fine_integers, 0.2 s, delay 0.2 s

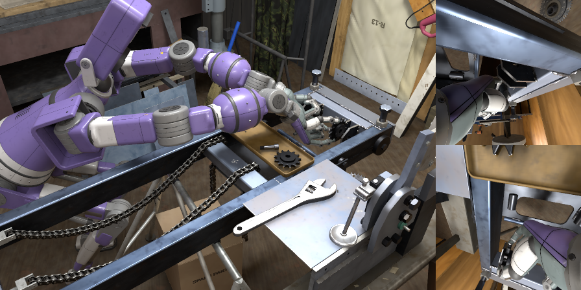R 893 -183 808, 99 11 -5, -5 -3 -100, 34, tips 16 15 124, 16 83 125, 7 45 63, -10 43 56. L 894 -69 843, 96 -7 29, -23 45 86, 0, tips 31 -83 85, 26 -139 102, 5 -40 64, -10 -38 58. Base. Camera 515 -1202 1555, 3 79 -61, 100 -5 -1
89344,-18317,80813,-13155,11443,-11201,3400,1649,1489,12428,1560,8275,12549,660,4502,6296,-1003,4321,5618,89406,-6897,84321,7497,11020,8995,0,3076,-8258,8498,2605,-13937,10198,533,-4010,6389,-994,-3798,5849,0,0,0

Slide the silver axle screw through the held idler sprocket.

89883,-17972,80234,-13192,11257,-11071,1889,1788,3500,12066,1692,6109,12272,658,4505,6288,-1001,4324,5611,89381,-6885,84347,7494,11018,8996,0,3067,-8246,8526,2600,-14117,9919,535,-4064,6419,-994,-3801,5840,-12,1,0
